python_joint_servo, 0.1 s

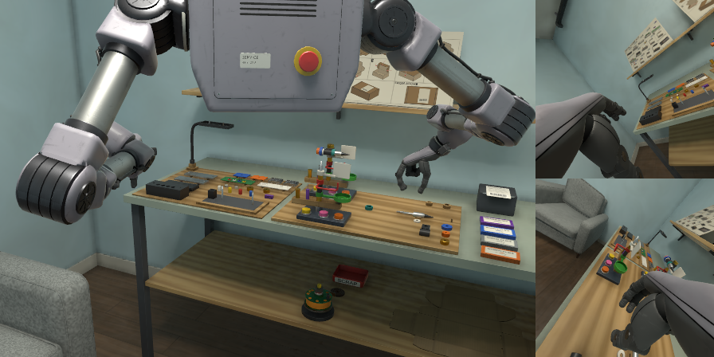R joints -7 58 92 88 -60 -56, 410 -497 933, 0 0 -100, 67 74 0, 37, tips 15 21 124, 23 73 125, 5 73 125, -11 40 66, -27 38 59. L joints -44 21 136 -17 -27 34, 339 310 1030, 50 0 -86, -86 0 -50, 96, tips 15 12 123, 26 -105 124, 5 -106 125, -16 -106 122, -40 -102 103. Torso joints 651. Base. Camera -864 108 1377, 95 -12 -30, -12 -99 2
right.servo_j([-0.128, 1.010, 1.610, 1.529, -1.049, -0.970])
right.gripper.move(0.037)
right.move_thumb(0.015, 0.021, 0.124)
right.move_index(0.023, 0.073, 0.125)
right.move_middle(0.005, 0.073, 0.125)
right.move_ring(-0.011, 0.040, 0.066)
right.move_little(-0.027, 0.038, 0.059)
left.servo_j([-0.774, 0.361, 2.381, -0.289, -0.474, 0.594])
left.gripper.move(0.096)
left.move_thumb(0.015, 0.012, 0.123)
left.move_index(0.026, -0.105, 0.124)
left.move_middle(0.005, -0.106, 0.125)
left.move_ring(-0.016, -0.106, 0.122)
left.move_little(-0.040, -0.102, 0.103)
torso.move(0.651)
base.move(0.000, 0.000, 0.000)

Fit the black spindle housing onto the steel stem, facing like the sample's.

right.servo_j([-0.042, 0.938, 1.379, 1.573, -1.165, -1.270])
right.gripper.move(0.036)
right.move_thumb(0.015, 0.022, 0.124)
right.move_little(-0.027, 0.038, 0.058)
left.servo_j([-0.773, 0.361, 2.381, -0.291, -0.475, 0.595])
